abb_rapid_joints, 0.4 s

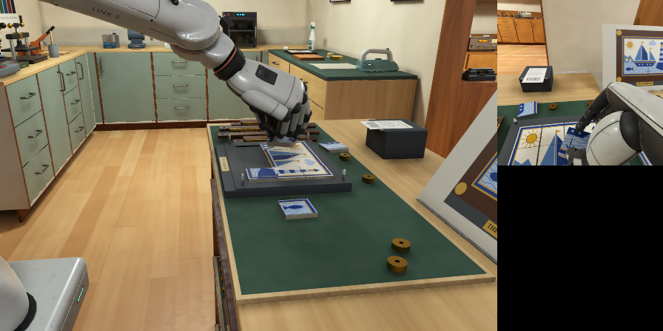R joints -27 -6 115 -36 33 73, 607 260 107, 22 46 -86, 91 -42 1, 18, tips 21 39 177, 22 94 178, 9 64 89, -15 62 79, -31 59 72. Torso joints 330. Base. Camera 421 -563 346, 12 93 -36, 99 -13 1
MoveAbsJ [-26.6,-5.8,114.6,-36.1,32.9,72.7], vmax, fine, tool0;
g_MoveTo 18.4;
Set_thumb [21.0,39.0,176.6];
Set_index [22.1,93.6,178.1];
Set_middle [9.3,63.8,88.8];
Set_ring [-14.7,61.5,79.1];
Set_little [-31.3,59.3,71.8];
Set_torso [329.9];
Set_base [0.0,0.0,0.0];

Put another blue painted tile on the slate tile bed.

MoveAbsJ [-22.1,-9.9,119.2,-9.0,27.6,40.0], vmax, fine, tool0;
g_MoveTo 3.2;
Set_thumb [23.0,61.8,170.6];
Set_index [24.9,72.2,171.4];
Set_middle [9.3,63.9,88.8];
Set_ring [-14.7,61.4,78.9];
Set_little [-30.5,58.9,72.3];
Set_base [0.1,-0.2,0.0];
